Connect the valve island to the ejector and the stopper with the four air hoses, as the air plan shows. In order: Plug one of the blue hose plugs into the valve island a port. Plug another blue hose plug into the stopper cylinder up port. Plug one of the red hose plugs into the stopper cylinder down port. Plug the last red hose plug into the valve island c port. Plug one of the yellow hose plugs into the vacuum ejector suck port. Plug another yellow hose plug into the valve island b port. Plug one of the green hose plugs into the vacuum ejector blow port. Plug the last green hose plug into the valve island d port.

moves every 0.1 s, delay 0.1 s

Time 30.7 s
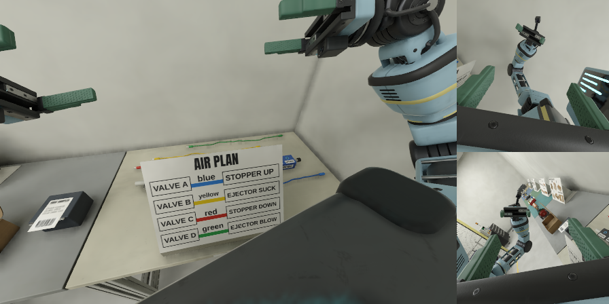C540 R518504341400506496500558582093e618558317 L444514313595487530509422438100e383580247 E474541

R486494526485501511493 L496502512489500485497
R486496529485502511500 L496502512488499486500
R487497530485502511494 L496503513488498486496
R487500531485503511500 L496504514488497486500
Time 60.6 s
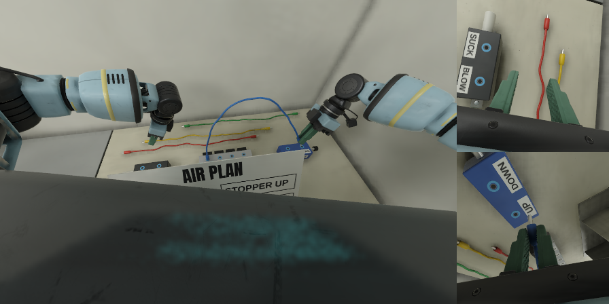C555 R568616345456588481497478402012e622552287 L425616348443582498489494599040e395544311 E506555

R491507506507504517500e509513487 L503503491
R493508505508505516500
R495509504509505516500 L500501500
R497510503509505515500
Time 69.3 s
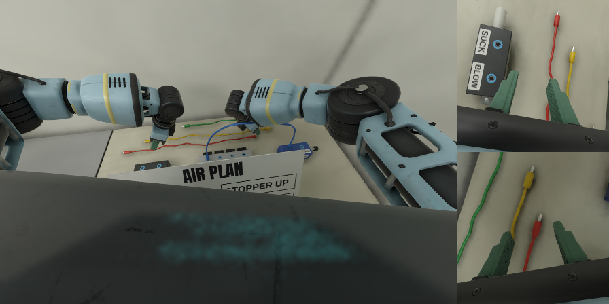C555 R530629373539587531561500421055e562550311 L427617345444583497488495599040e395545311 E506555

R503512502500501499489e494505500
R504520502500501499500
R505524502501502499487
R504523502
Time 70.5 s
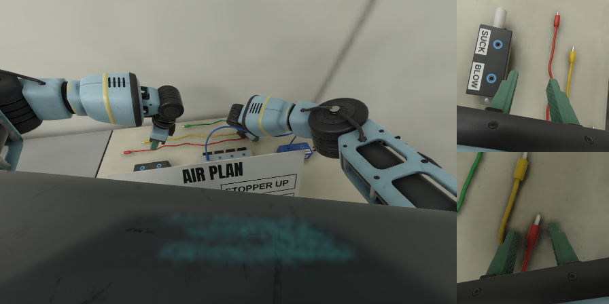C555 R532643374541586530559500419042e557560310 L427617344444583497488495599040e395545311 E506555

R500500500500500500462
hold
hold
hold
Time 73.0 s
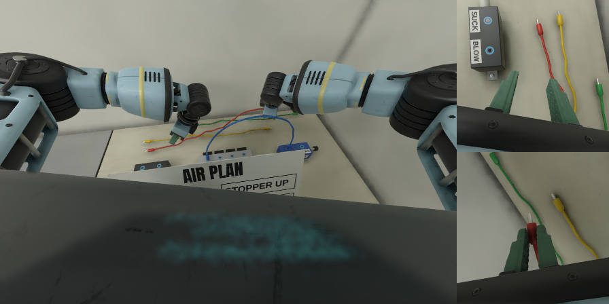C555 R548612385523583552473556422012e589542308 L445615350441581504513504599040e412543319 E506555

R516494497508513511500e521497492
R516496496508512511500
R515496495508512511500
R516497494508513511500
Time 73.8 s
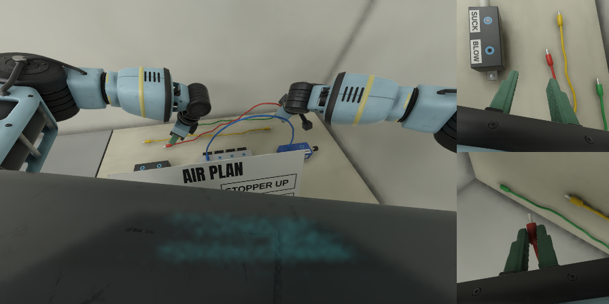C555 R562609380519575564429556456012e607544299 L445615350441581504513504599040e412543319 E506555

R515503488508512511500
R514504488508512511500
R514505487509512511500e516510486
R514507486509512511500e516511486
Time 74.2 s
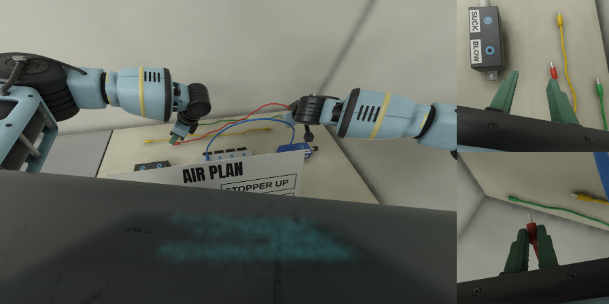C555 R569611375519569570414546477012e616549293 L445615350441581504513504599040e412543319 E506555

R513507485509512511500e514513486
R512509484509512511500
R511508484510511510500
R510511482509511510500
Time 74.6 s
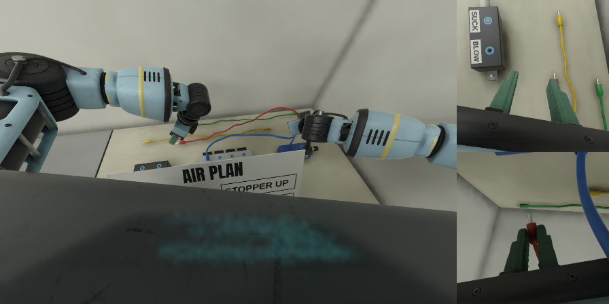C555 R574614368521562575405532500012e622554287 L445615350441581504513504599040e412543319 E506555

R510511481510512511500
R509512480510512511500
R508513479510512510500
R506513481509511509500e503514490
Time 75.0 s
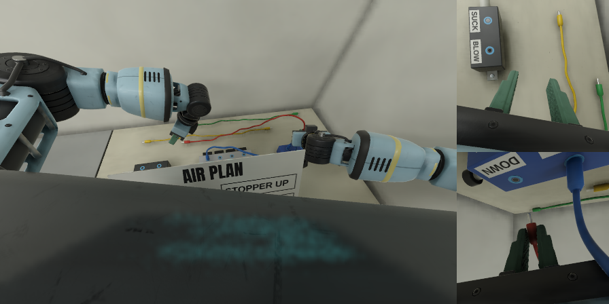C555 R578619359526555580403515521012e627562280 L445615350441581504513504599040e412543319 E506555

R504511483508509508500e502511493
R503508488506506505500
R502507492503504503500
hold
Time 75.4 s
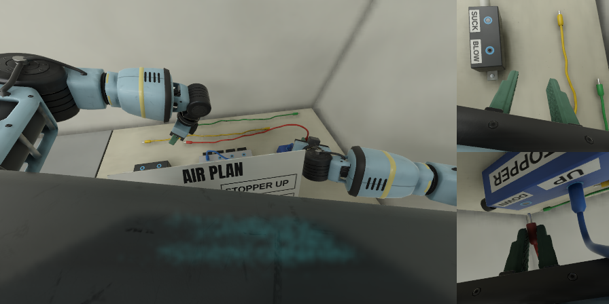C555 R580623353530549582406503533012e628567276 L445615349441581504513504599040e412543319 E506555

R500501499
L500500500
hold
hold
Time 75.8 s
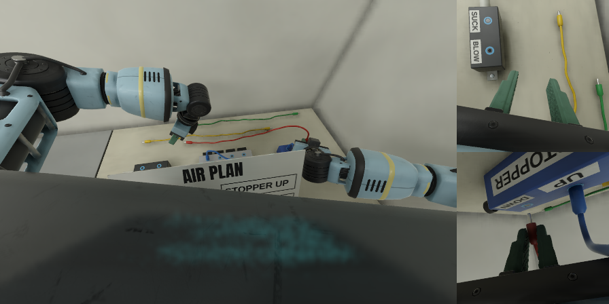C555 R580623352531549582406501535012e628568276 L445615349441581504513504599040e412543319 E506555

hold
hold
hold
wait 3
R500503500
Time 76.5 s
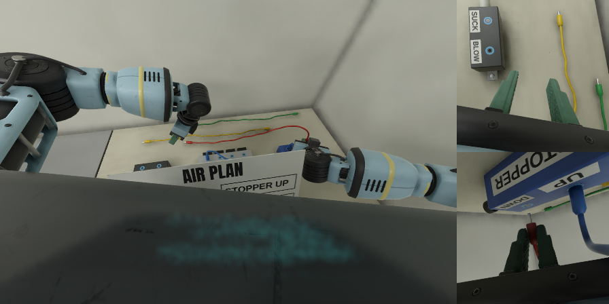C555 R580623352531549582406502534012e628568276 L445615349441581504513504599040e412543319 E506555

R501506500500501501500
R501508500
R500508500
R500508500
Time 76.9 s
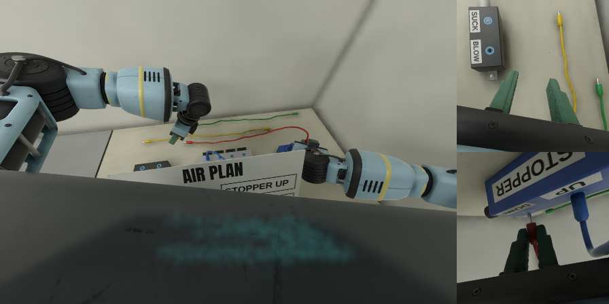C555 R580626352531549581406501535012e627569276 L445615350441581504513504599040e412543319 E506555

R500506500
R500504500
hold
hold
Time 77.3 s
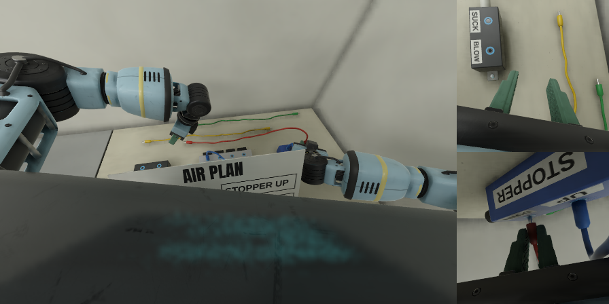C555 R580627352531549581407501536012e627571276 L445615350441581504513504599040e412543319 E506555

R500505500
R500508500
R501510500
R501510500
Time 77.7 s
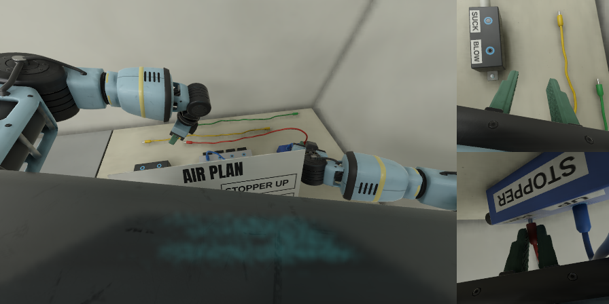C555 R580628352531548582407501536012e626571276 L445615350441581504513504599040e412543319 E506555

R501512500
R500514500
R501514500
R501514500
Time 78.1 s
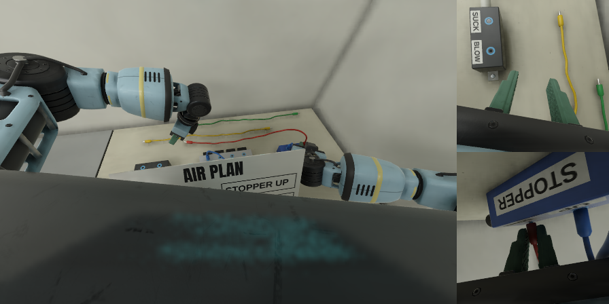C554 R581630353532547582407500536012e626572276 L445615350441581504513504599040e412543319 E506555

hold
R500511500
R500508500
R500505500
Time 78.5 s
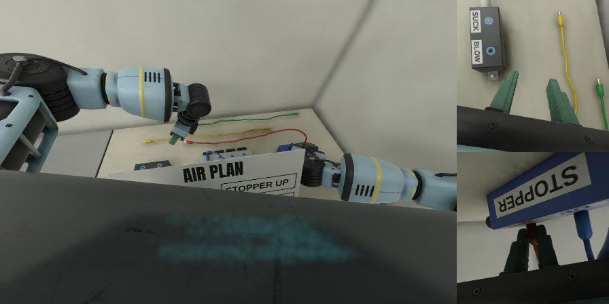C554 R581630353532547582407500536012e626573276 L445615350441581504513504599040e412543319 E506555

R500502500
R500499500
R500498500
Re500495502
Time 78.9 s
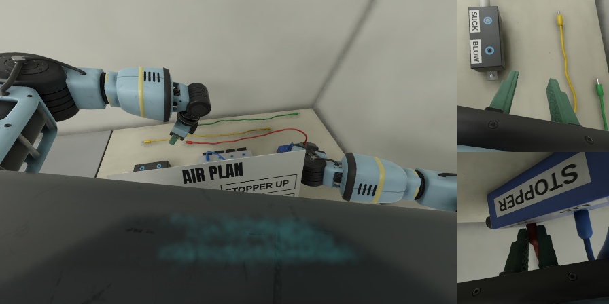C555 R580629352531549581406501535012e626572275 L445615349441581504513504599040e412543319 E506555

hold
hold
hold
R500500500500500500500
hold
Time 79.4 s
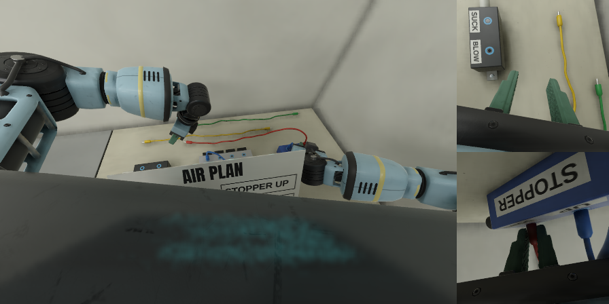C555 R580630352531550581406501535012e626571276 L445614349441581504513504599040e412543319 E506555

hold
hold
R500500500500500500500
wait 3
R500500500500500500518
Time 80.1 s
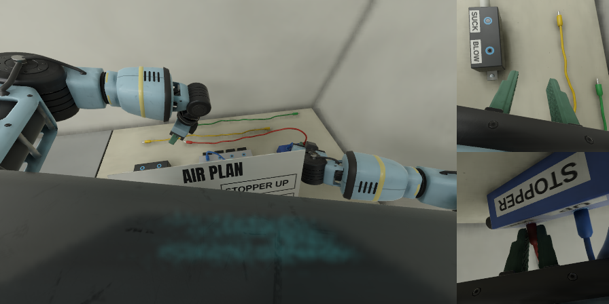C555 R580630352531551581406500535012e626571276 L445615350441581504513504599040e412543319 E506555

hold
hold
hold
R500500499
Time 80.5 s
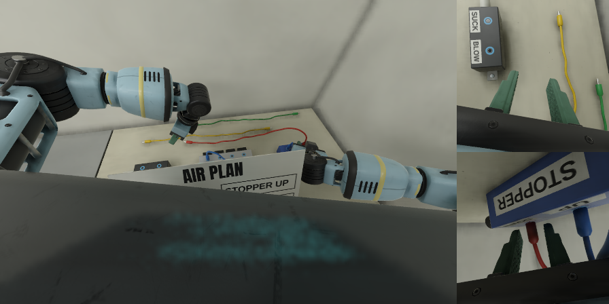C555 R580629353530551581406500535030e626571276 L445615350441581504513504599040e412543319 E506555

R499496496
R498490492499500500500
R497483489495500500500
R497477490492501500500 L501501501
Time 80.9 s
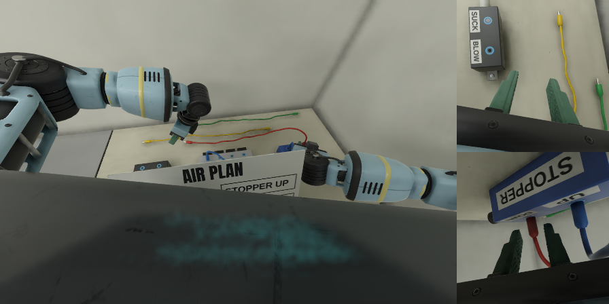C555 R580626350530552580406501535030e627570275 L445615350441581504513504599040e412543319 E506555

R499470495490501498500 L504503505501499500500
R503465503489500495504e502475508 L508506511501498500503
R507462512490499492500e499472512 L514513519501497500500
R509463519490497489507e496474513 L519521524501497500500
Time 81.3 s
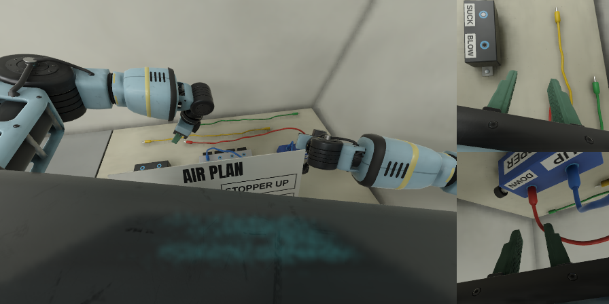C555 R580612349533562571407511534034e629562277 L448616353441581504510503599043e415544320 E506555

R510467522490495488500e495477512 L520526525502497501500
R509471523491493488500e495478510 L518525523502497500500
R508478523491490489500 L512521515501497500500
R508482523493488490500 L506514508
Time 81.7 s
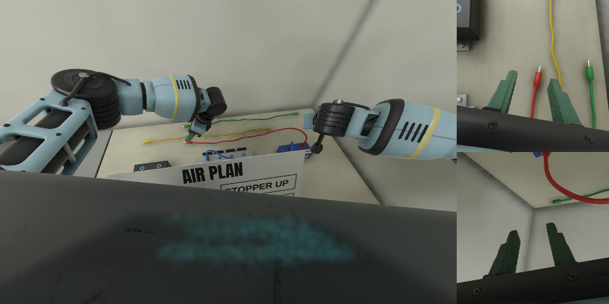C555 R584599359539565565408532522037e627551282 L455627363440580502505501600043e429552322 E506555

R507487523494487490500 L502507503501500500500
R507491523495487490503 L501502501
R507493521497487492500
R507496517499489494500
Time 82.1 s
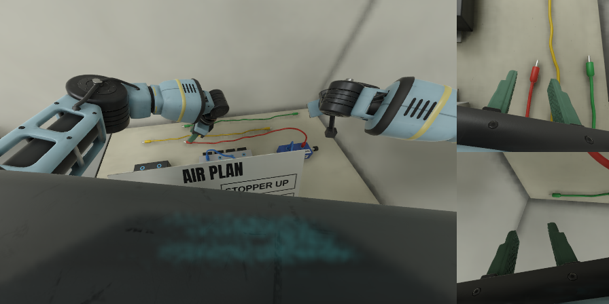C555 R587594369535566567412547501040e626546283 L457629365440580502504500600043e433555322 E506555

R505497512500492495500
R503499507500495497500
hold
hold
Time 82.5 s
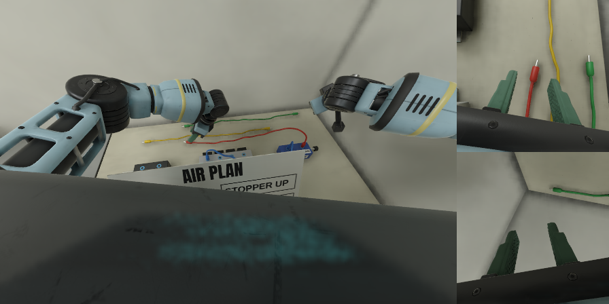C555 R589593374532564570415552491040e627545283 L456629365440580502504500600043e432555322 E506555

R500500500 L500501500500500500497
L498505501
L495510502500502500492
L491517503500503500500
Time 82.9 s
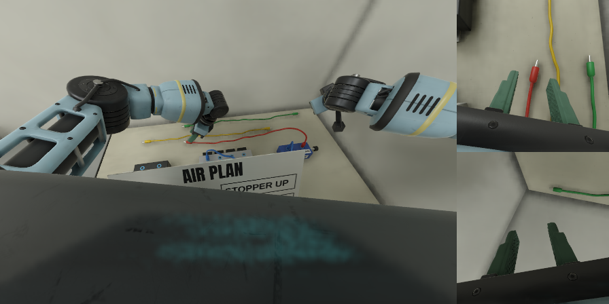C555 R589593374532564570415552491040e627545283 L456631365440580503505500600033e432555322 E506555

L489522504501503500500
L492521504
L495517502500501500500
L498511501
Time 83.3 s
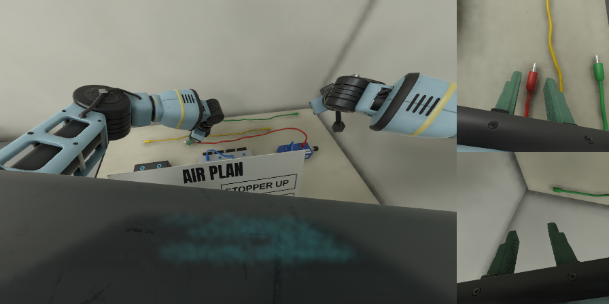C555 R589593374532564570415552491040e627545283 L452639366440580505508500600032e431560321 E506555

L499507500500501500497
L500503500500500500497
hold
hold
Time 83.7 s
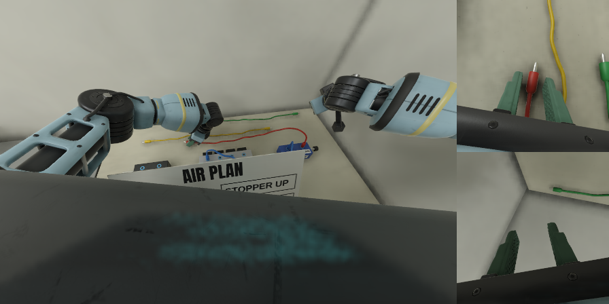C555 R589592374532564570415552491040e627545283 L451642366440580505509500600029e432562321 E506555

L500500500500500500471
hold
hold
hold
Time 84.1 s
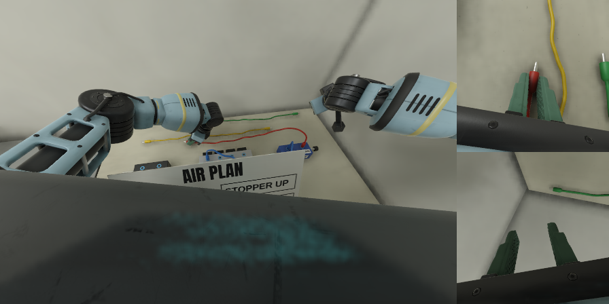C555 R589593374532564570415552491040e627545283 L451642366440580505509500600012e432562321 E506555

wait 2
R499499501499498498500 L502496500499501499500
R497498503497497496500 L504491500497501497500
R495497506495495494500 L508485500494502494500
R493496509493492491500e490489510 L512480499491503491500
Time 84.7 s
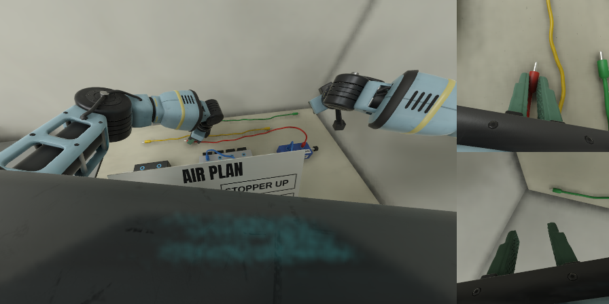C555 R588592375532565569417555487040e626545284 L453640366443582503510503599012e431561321 E506555

R492495510492490489500 L516476498489503489500
R490494511491489488500 L518474497488504487500e495485502
R490496511491489488500 L520475495488504486500
R490495512491488488500 L522477494489504485500
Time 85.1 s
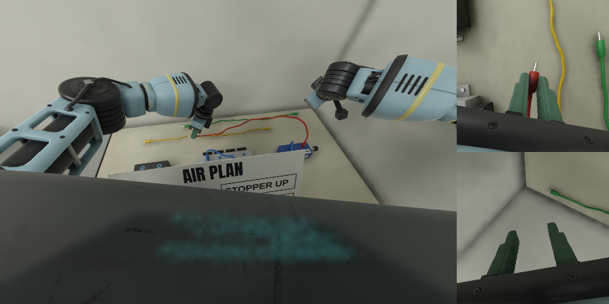C555 R585590379533568566431565467040e621540289 L460629365458590491517517597012e429555322 E506555

R490496512491488487500 L522479494489504485500
R490496512491488487500 L522482493489503485500
R490497512492488488500 L522484491490503485500
R491498512492488488500 L523486490491503484500
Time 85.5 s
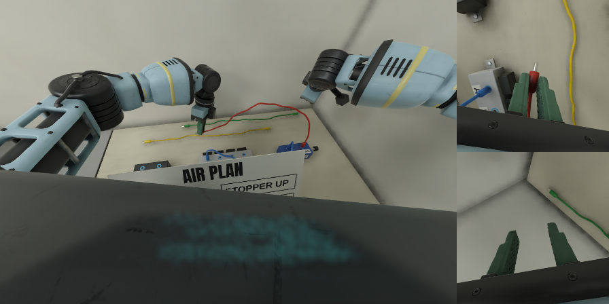C555 R580588384534570562452570447040e614537294 L470621362479595477527528592012e428553322 E506555

R491498512491488488500 L523489489492503484500
R489498512491488488500 L523490489492503483500
R489499512492488488500 L523492488493503483500e495504499
R490500512492488488500 L522495488493502483500
